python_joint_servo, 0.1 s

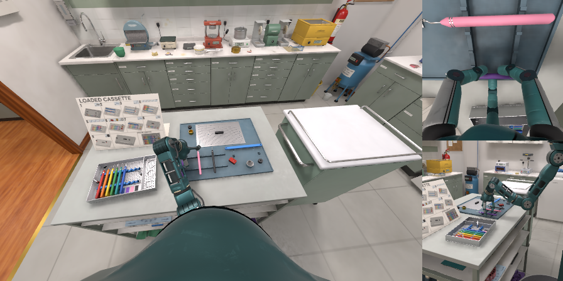R joints -29 22 105 -30 -97 -141, 485 166 31, 0 0 -100, -93 36 0, 20, tips 0 -20 153, 17 10 153, -13 8 154. Torso joints 664. Base. Camera 106 3 694, 63 2 -78, 3 -100 0
arm.servo_j([-0.514, 0.377, 1.832, -0.523, -1.700, -2.464])
arm.gripper.move(0.020)
arm.move_thumb(0.000, -0.020, 0.153)
arm.move_index(0.017, 0.010, 0.153)
arm.move_middle(-0.013, 0.008, 0.154)
torso.move(0.664)
base.move(0.000, 0.000, 0.000)

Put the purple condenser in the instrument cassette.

arm.servo_j([-0.514, 0.376, 1.831, -0.523, -1.699, -2.463])
arm.gripper.move(0.018)
arm.move_thumb(0.000, -0.020, 0.152)
arm.move_index(0.017, 0.010, 0.152)
arm.move_middle(-0.011, 0.006, 0.153)
